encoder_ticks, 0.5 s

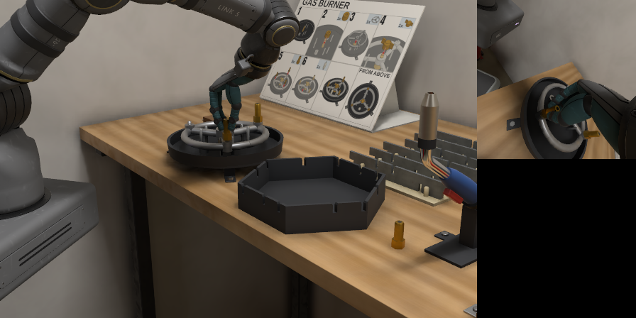R joints 88 42 50 86 4 78 -111, 361 -266 945, 0 0 -100, 39 92 0, 4, tips 11 32 104, 19 49 106, 3 48 105. Torso joints 523. Base. Camera -659 -649 1255, 89 32 -33, 33 -94 -2
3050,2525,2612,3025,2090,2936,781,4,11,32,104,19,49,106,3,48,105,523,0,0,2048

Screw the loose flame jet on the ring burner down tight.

3210,2212,2626,3392,2430,2461,1119,0,15,46,98,17,38,101,3,43,103,523,0,0,2048
